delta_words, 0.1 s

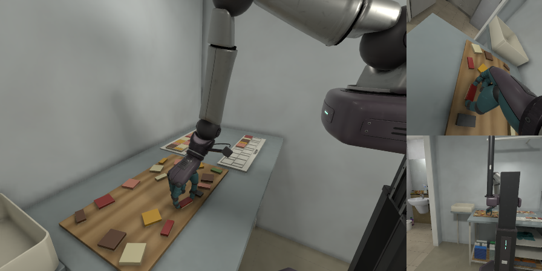R -49 385 458, 0 100 0, -71 0 -71, 26, tips 15 17 124, 15 74 125, 7 44 70, -10 40 62, -21 40 56. Base. Camera 1212, 1 35 94, 100 -2 0

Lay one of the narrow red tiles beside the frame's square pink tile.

R right 9 up 21 away 14 cw 3 close 15t500513498i501488498m500500497r500500497l500499499 B500500500
